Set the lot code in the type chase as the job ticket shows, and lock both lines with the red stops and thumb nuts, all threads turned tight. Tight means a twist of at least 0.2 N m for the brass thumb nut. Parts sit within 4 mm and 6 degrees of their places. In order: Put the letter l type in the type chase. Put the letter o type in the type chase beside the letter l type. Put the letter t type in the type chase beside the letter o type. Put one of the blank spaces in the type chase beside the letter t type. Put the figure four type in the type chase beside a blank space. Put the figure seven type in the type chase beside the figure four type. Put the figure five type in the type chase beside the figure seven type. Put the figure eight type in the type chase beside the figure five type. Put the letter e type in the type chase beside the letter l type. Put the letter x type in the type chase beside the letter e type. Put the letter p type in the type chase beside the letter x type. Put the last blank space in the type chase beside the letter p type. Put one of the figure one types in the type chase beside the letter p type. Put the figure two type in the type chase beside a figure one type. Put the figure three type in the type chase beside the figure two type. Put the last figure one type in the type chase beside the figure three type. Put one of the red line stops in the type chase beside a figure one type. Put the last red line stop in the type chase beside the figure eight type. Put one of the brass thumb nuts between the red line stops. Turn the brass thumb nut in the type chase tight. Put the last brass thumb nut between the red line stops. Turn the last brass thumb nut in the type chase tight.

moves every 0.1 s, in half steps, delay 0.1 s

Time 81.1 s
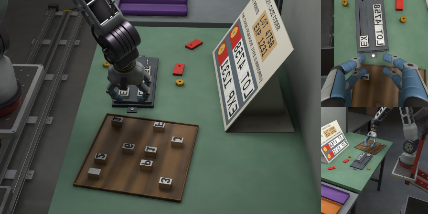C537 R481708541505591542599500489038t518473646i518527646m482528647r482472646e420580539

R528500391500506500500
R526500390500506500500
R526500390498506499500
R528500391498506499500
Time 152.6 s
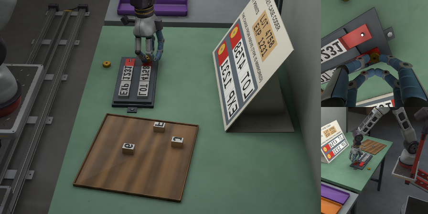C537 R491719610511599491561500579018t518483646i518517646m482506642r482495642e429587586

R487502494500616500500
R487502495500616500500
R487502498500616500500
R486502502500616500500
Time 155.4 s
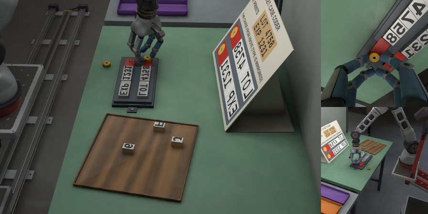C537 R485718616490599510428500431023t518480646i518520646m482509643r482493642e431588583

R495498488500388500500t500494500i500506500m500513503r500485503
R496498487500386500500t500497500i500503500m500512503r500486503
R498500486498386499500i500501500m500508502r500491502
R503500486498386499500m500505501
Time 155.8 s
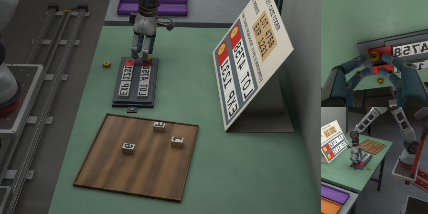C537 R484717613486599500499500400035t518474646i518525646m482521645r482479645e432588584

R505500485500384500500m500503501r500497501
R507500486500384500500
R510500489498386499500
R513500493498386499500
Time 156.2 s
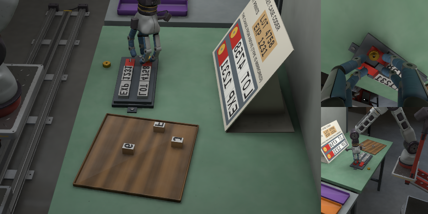C537 R485717610491599490573500431035t518475646i518525646m482525646r482475646e431588586

R513500496500386500500
R514500498500386500500
R513500500498386499500
R514498503498386499500
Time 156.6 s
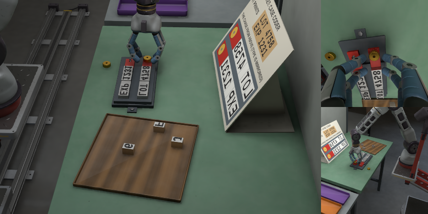C537 R488717609501599487600500506035t518475646i518525646m482525647r482475646e429587586

R513498506498386499500
R512500508500386500500
R510500512500386500500
R510500512500386500500
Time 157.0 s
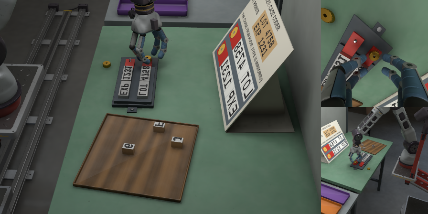C537 R491717610511599491564500577034t518475646i518525646m482525647r482475646e427586585

R504498513498390499500
R503500513498394499500
R500500513500396500500
R498502513500398500500
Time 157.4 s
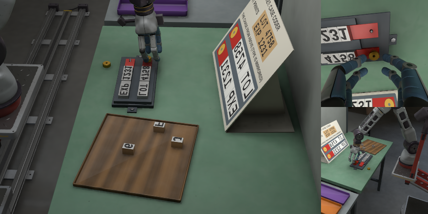C537 R492717613514599501492500600034t518475646i518525646m482525647r482475646e427585583

R495500511500400500500
R493500510498400499500
R491500509498400499500
R489502508500398500500
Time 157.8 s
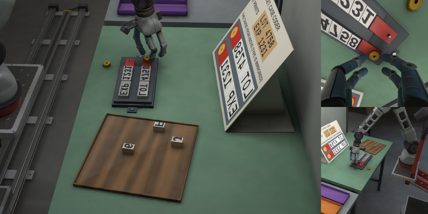C537 R491717616510599510428500570034t518475646i518525646m482525647r482475646e427585582

R488504505500398500500
R489508504500414500500
R492510503500434500500
R496508500500462500500
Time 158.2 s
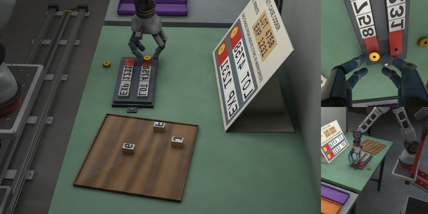C537 R489718617502599514401500512034t518475646i518525646m482525647r482475646e430586582

hold
hold
hold
R500500500500504500500t500503500i500497500m500497500r500503500
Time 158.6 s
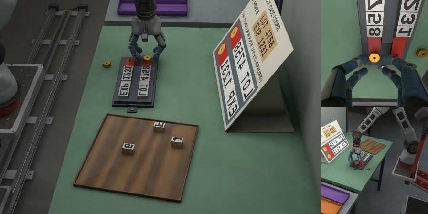C537 R488719617500599514400500501034t518475646i518525646m482525647r482475646e430587582

R499502502500506500500t500506500i500493500m500493500r500507500
R499502502500508500500t500509500i500490500r500510500
R502500501500510500500t500504500i500495500r500505500
R504500500500528500500t500499500i500495500m500495500r500505500
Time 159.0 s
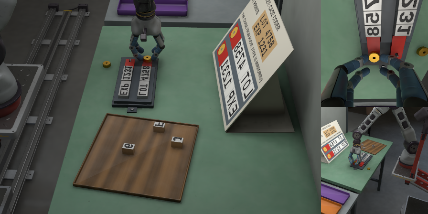C537 R488719617501599514400500506022t518481647i518519647m482519647r482483647e430587582

R505500498500548500500t500504498i500495498m500495498r500504498
R509500496500574500500t500510497i500486495m500487495r500513495
R512498495500592500500t500516494i500479490m500481491r500519491
R510500494500600500500t500515494i500478490m500483492r500517492
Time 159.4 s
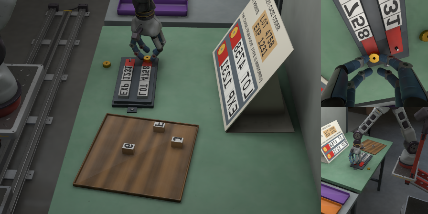C537 R490719616507599512415500552019t518482646i518517646m482507642r482493642e429586582

R509500491502600501500t500516494i500476490m500488495r500512495
R507498490502600501500
R505498489500602500500
R504500488500602500500
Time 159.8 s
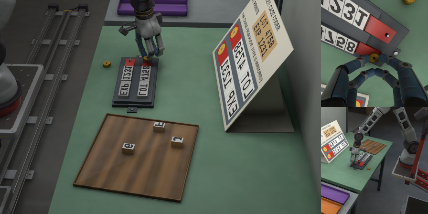C537 R492719614513599504469500595018t518482646i518517646m482506642r482495642e428586583

R502500487500602500500
R498500486500604500500
R496500487500610500500
R493500487502614501500
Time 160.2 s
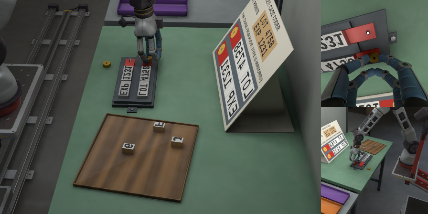C537 R492719611513599494542500591018t518483646i518517646m482506642r482495642e428586585

R490500488502616501500
R489500490500614500500
R486500493500614500500
R486500497500616500500
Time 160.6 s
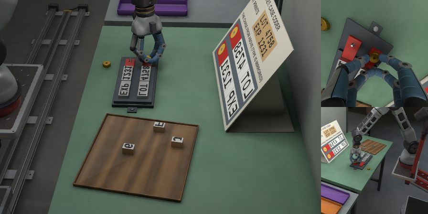C537 R489719609504599487595500531018t518483646i518517647m482506642r482495642e430588586

R485500499500616500500
R486500502500614500500
R486500506500614500500
R487500509502614501500
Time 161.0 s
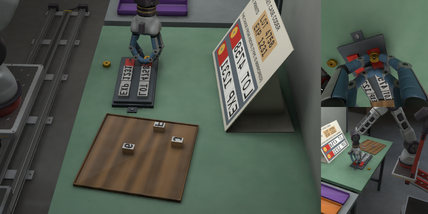C537 R486719609493599487588500452018t518483646i518517647m482506642r482495642e432589587

R488500510503616499500
R492500512501616498500
R494500513500614500500
R497500514502614501500
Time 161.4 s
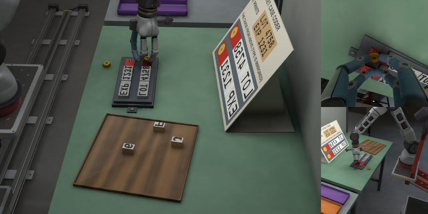C537 R484719612487599496524500403018t518483646i518517647m482506642r482495642e433589585

R499500515502614501500
R504500515500614500500
R506500514500614500500
R507500513500610500500
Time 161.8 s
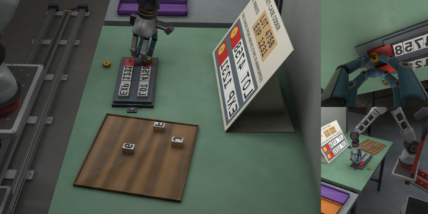C537 R485719615488599507446500416018t518483646i518517647m482506642r482495642e432588583

R507500508502592501500
R506500505502568501500
R503500504500536500500
R501500503500514500500
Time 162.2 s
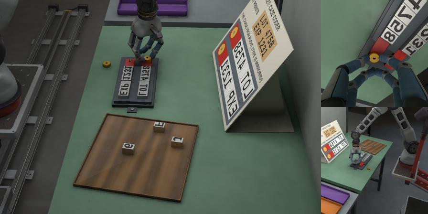C537 R486719617493599512412500453018t518483646i518517647m482506642r482495642e431588583

hold
hold
R498500499500494500500t500512495i499482492m500492496r500508496
R498500499500492500500t500504499i500494498m500497499r500503499
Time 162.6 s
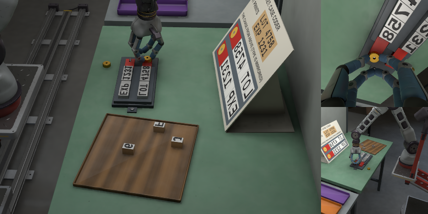C537 R486719617493599512411500453018t518483646i518517647m482506642r482495642e431588582

R498498499500492500500t500499500i500501500m500501500r500499500
R498496499500488500500
R496492498500472500500i500501500m500501500r500499500
R495488497500450500500t500500499i500501500r500499500
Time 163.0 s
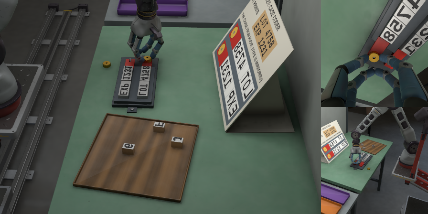C537 R486719616492599512417500444022t518481647i518519647m482508643r482493643e431587582

R492490494500422500500t500498500i500503500m500503500r500497500
R492494489498398499500t500493500i500506500m500510502r500490502
R496498487498388499500i500506500m500514503r500486503
R497498487500386500500t500496500m500513503r500486503
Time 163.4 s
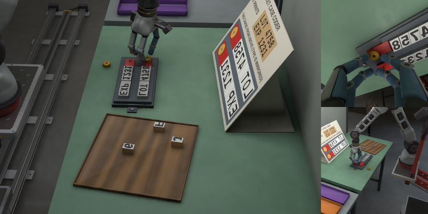C537 R484717614487599504469500405032t518476647i518524647m482516644r482485644e431588583

R498500486500386500500m500509502r500490502
R501500485500386500500m500505501
R505502485498386499500
R509502487498386499500m500502500r500498500
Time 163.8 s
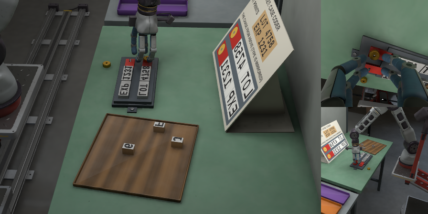C537 R484717611488599494548500412035t518474647i518525647m482524646r482476646e431588585

R510500489500386500500
R511500492499386502500
R513500496498384499500
R514500498498384499500
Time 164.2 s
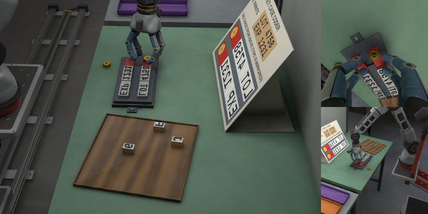C537 R487717609497599487597500475035t518474647i518526647m482525646r482475646e430588586

R513498500500386500500
R514500503500386500500
R515500505500386500500
R512500508498386499500
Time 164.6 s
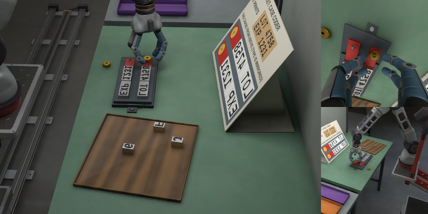C537 R490717609507599488584500554035t518474647i518526647m482525646r482474646e428587586

R510500512498386499500
R507500513500386500500
R504500513500390500500
R503498513500394500500
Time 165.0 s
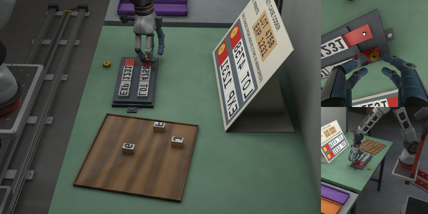C537 R492717612513599497519500598035t518474647i518526647m482525646r482474646e427585584

R500500513500396500500
R498500513500398500500
R495500511500400500500
R493500510500400500500
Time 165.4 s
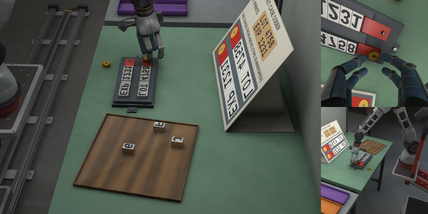C537 R492717615512599507449500586035t518474647i518526647m482525646r482474646e427585582

R491502509500400500500
R489502508498398499500
R488504505498400499500
R489508504500414500500
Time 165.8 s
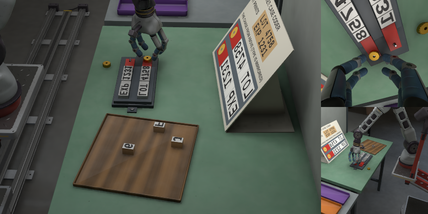C537 R489717617504599513405500532035t518474647i518526647m482525646r482474646e428586582

R493512501500434500500
R496508500500462500500
R499504502
hold
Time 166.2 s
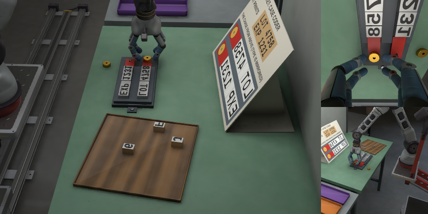C537 R488719617500599514400500501035t518474647i518526647m482525646r482474646e430587582

hold
R500500500500502500500t500502500i500497499m500499500r500501500
R500500500500506500500t500505500i500494499m500495500r500505500
R500500500500508500500t500508500i500495500m500492500r500508500
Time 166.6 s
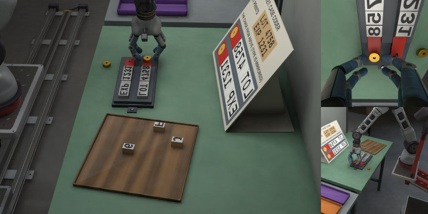C537 R488719617500599514400500503031t518476647i518523646m482524646r482476646e430587582

R503500499500510500500t500505500i500496500m500491500r500509500
R504500500500526500500t500505500i500496500m500496500r500504500
R505500498500548500500t500499500i500495500m500496500r500504500
R508500497500574500500t500503499i500496499m500497499r500503499
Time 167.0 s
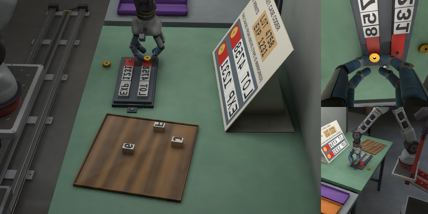C537 R489719617503599513402500522022t518481647i518519647m482517646r482483646e430586582

R512500495500594500500t500510496i500488495m500488495r500512495
R513500493500602500500t500517493i500481491m500481491r500519491
R509498491503602499500t500517493i500479491m500482492r500518492
R507498490501600498500t500517493i500478491m500488495r500512495
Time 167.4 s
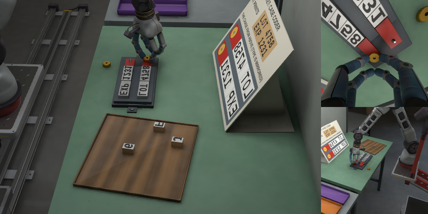C537 R491719616510599509432500573019t518483646i518518646m482506642r482494642e429586583

R505498489500600500500
R504498488500600500500
R500498487502602501500
R497498487502604501500
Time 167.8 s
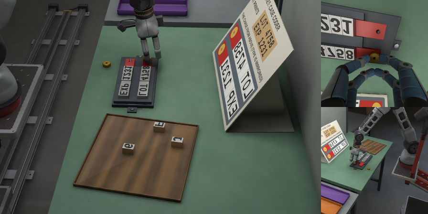C537 R492719613514599499505500600018t518483646i518517646m482506642r482494642e428586584

R496500487500610500500
R493500487500614500500
R491498491500616500500
R488498492502616501500
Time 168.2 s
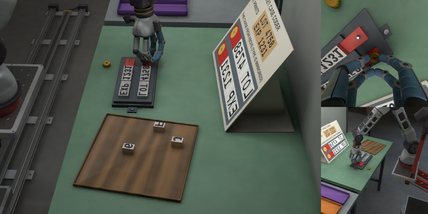C537 R491719610509599489575500566018t518483646i518517646m482506642r482494642e429587586

R487500495502616501500
R486500497502616501500
R487498500500614500500
R486498502500614500500
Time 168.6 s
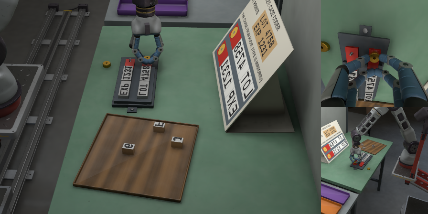C537 R488719609499599486600500491018t518483646i518517646m482506642r482494642e431588587

R486500506500616500500
R487500509502616501500
R490498511502614501500
R492498512500614500500
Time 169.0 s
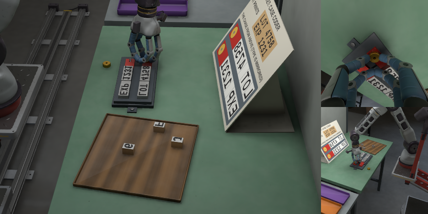C537 R485719610489599491561500421018t518483646i518518646m482506642r482494642e433589586

R495500513500614500500
R497500514501616498500
R502498514501616498500
R504498515502614501500
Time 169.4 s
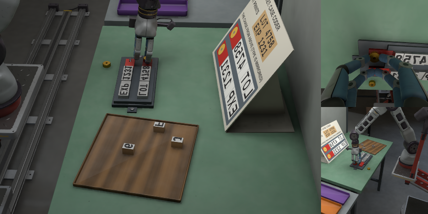C537 R484719614487599502483500401018t518483646i518518646m482506642r482494642e433589584

R506500514502614501500
R508500511500610500500
R507498508500592500500
R506498505500568500500
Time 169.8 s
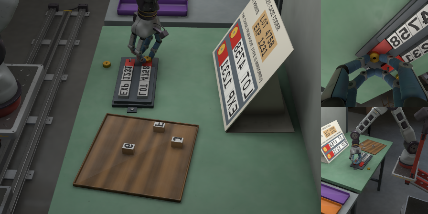C537 R486719616491599511420500440018t518483646i518518646m482506642r482494642e432588583

R504498502501536498500
hold
R500498500500502500500
hold
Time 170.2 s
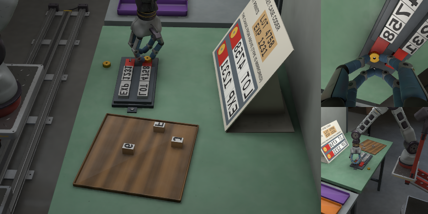C537 R486719617493599512412500453018t518483646i518518646m482506642r482494642e431588583

hold
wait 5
R498498499500498500500t500508497i499488496m500495498r500506498
R498498499500494500500t499500500i500499500m500499500r500501500
R498496499500492500500t500499500i500501500m500501500r500499500
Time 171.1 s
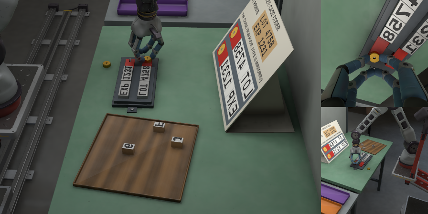C537 R486719617493599512412500452019t518483646i518518646m482506642r482494643e432588582

R498496499500490500500
R496492498500474500500t500500499i500501499m500501499r500499499
R495488497500452500500i500501500
R492488494498422499500t500496500i500505500m500505501r500495501
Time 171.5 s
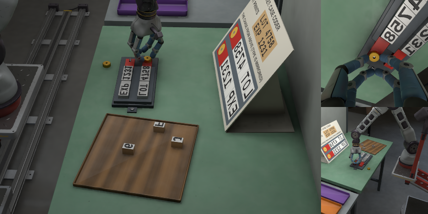C537 R486718616491599511420500440022t518481646i518519646m482508642r482492642e431587582

R492494489498400499500t501493501i500507501m500513503r500487503
R496498487500388500500i500505500m500515503r500485503
R496500485500386500500m500512503r500488503
R498500486500384500500t500499500m500508502r500492502
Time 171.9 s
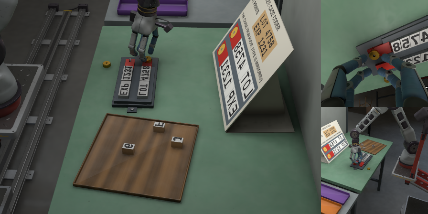C537 R484717614487599503479500402034t518475647i518525647m482519645r482481645e431588584

R500500487498386499500
R505502487498386499500
R509500487500386500500
R512500490499386502500
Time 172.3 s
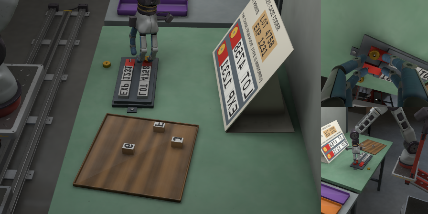C537 R485717611489599492557500418034t518475647i518525646m482525646r482475647e431588585

R513500493498386499500
R513500496498386499500
R513500496500386500500
R513500500500386500500
